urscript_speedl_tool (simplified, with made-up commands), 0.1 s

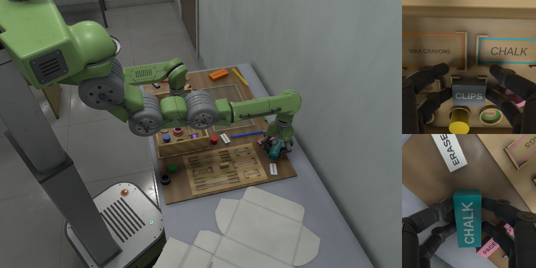R 296 928 751, 0 100 0, -90 0 43, 32, tips 18 -25 147, 18 22 147, -18 23 147, -18 -24 147. L -96 929 930, 0 100 0, 24 0 -97, 52, tips 19 34 147, 18 -34 147, -18 -29 146, -18 30 146. Base. Camera 964, 0 74 67, 100 0 0

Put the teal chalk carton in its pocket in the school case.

right: speedl(in_tool([0.000, 0.000, 0.000, 0.00, 0.00, 0.00]), a=5)
right: rq_move(225)
right: set_thumb([-0.003, 0.028, -0.011])
right: set_index([0.000, -0.023, -0.015])
right: set_middle([0.000, -0.033, -0.014])
right: set_ring([0.000, 0.031, -0.011])
left: speedl(in_tool([0.000, 0.000, 0.000, 0.00, 0.00, 0.00]), a=5)
left: rq_move(150)
left: set_thumb([0.000, 0.000, 0.000])
left: set_index([0.000, 0.000, 0.000])
left: set_middle([0.000, 0.000, 0.000])
left: set_ring([0.000, 0.016, 0.008])
set_base([0.000, 0.000, 0.00])
